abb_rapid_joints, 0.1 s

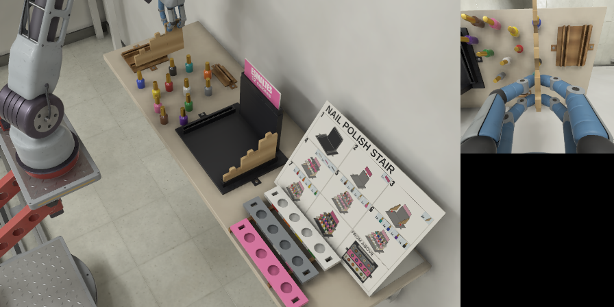R joints -21 27 97 0 56 -68, 786 203 207, 0 0 -100, 2 100 0, 2, tips 19 -8 146, 18 10 146, -18 10 146, -18 -7 146. Torso joints 453. Base. Camera 186 -1072 1215, 35 54 -77, 84 -54 1
MoveAbsJ [-21.1,26.7,96.9,0.3,56.4,-68.0], vmax, fine, tool0;
g_MoveTo 1.5;
Set_thumb [18.7,-7.9,145.6];
Set_index [18.4,9.6,146.0];
Set_middle [-18.4,10.0,145.6];
Set_ring [-18.4,-7.5,145.9];
Set_torso [452.6];
Set_base [0.0,0.0,0.0];

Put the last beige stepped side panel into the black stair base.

MoveAbsJ [-15.8,23.9,99.2,0.0,57.0,-73.1], vmax, fine, tool0;
g_MoveTo 0.0;
Set_thumb [18.7,13.2,133.5];
Set_index [18.4,-23.1,125.3];
Set_middle [-18.4,-21.7,125.9];
Set_ring [-18.4,25.1,124.4];
Set_base [0.0,0.2,0.0];
